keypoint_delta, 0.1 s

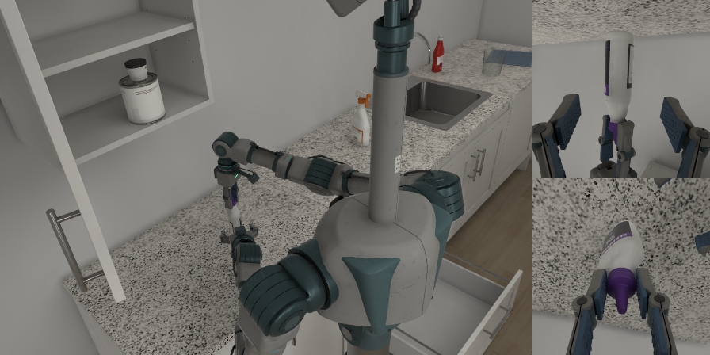R -196 894 1231, -6 100 3, -42 0 -91, 29. L -178 951 1144, -22 34 92, -97 0 -24, 80. Base. Camera 1842, -5 55 83, 100 9 0

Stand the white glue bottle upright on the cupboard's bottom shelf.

R500499500498500495502500505 L498500510 B500500500
